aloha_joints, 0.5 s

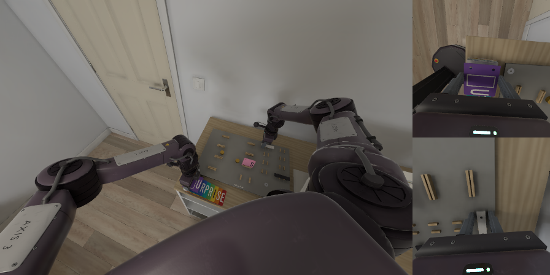R joints 70 61 -118 49 -47 19 44, 430 -595 28, 0 0 -100, 70 -72 0, 32. L joints 71 -4 -106 75 -71 -15 32, 390 -82 71, 1 1 -100, 68 -73 0, 78. Torso joints 899. Base. Head -26 52. Camera 124 -37 753, 56 -27 -79, -44 -90 0
[1.247, -0.063, -1.850, 1.303, -1.241, -0.259, 0.550, 0.71, 1.226, 1.060, -2.058, 0.857, -0.826, 0.337, 0.774, 0.29, 0.899, 0.000, 0.000, 0.000, -0.450, 0.899]

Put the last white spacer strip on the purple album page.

[1.223, -0.076, -1.872, 1.264, -1.212, -0.263, 0.518, 0.62, 1.223, 1.057, -2.058, 0.851, -0.826, 0.342, 0.773, 0.00, 0.899, 0.000, 0.000, 0.000, -0.450, 0.899]
